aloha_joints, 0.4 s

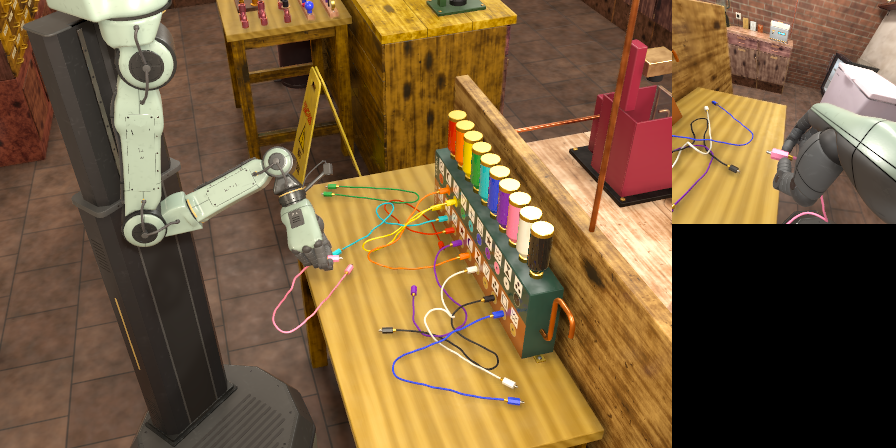R joints -51 -18 130 -41 -98 100, 385 156 218, 29 24 -93, 61 -79 -1, 1, tips 21 41 128, 24 68 131, 8 54 76, -14 52 67. Torso joints 798. Base. Camera 1251 -811 1331, -52 60 -61, 78 62 -6
[-0.899, -0.319, 2.270, -0.712, -1.709, 1.753, 0.01, 0.021, 0.041, 0.128, 0.024, 0.068, 0.131, 0.008, 0.054, 0.076, -0.014, 0.052, 0.067, 0.798, 0.000, 0.000, 0.000]

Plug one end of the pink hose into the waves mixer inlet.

[-0.571, -0.256, 2.181, -0.656, -1.567, 1.615, 0.00, 0.025, 0.062, 0.117, 0.029, 0.048, 0.118, 0.008, 0.055, 0.075, -0.014, 0.052, 0.067, 0.798, 0.000, 0.000, 0.000]
